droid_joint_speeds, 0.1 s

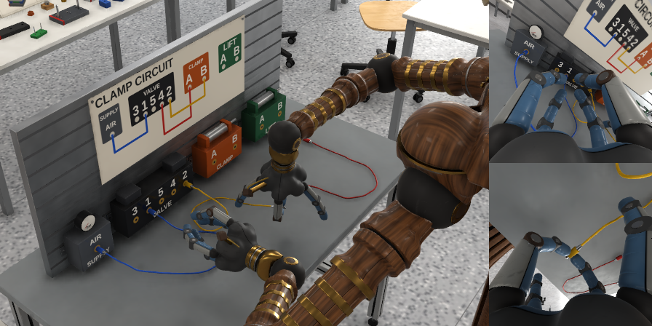R joints 21 69 -97 109 62 -99 151, 562 22 74, 10 -15 -98, 45 -87 18, 8, tips 0 -13 162, 117 0 176, 0 14 161, -118 0 176. L joints 78 66 -138 127 -55 -68 -82, 642 274 147, 100 -1 -5, 4 -17 98, 30, tips 0 25 179, 24 0 179, 0 -25 179, -25 0 179. Torso joints 400. Base. Camera -217 1160 1286, 50 -62 -61, -78 -63 0

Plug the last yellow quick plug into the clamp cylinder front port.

[-0.09, 0.25, -0.29, 0.11, -0.25, 0.08, -0.71, 1.00, 0.000, 0.000, 0.000, 0.000, 0.000, 0.000, 0.000, 0.000, 0.000, 0.000, 0.000, 0.000, 0.00, -0.02, -0.02, -0.04, -0.03, 0.01, 0.03, 0.85, 0.000, 0.000, 0.000, 0.000, 0.000, 0.000, 0.000, 0.000, 0.000, 0.000, 0.000, 0.000, 0.019, 0.000, 0.000, 0.00]
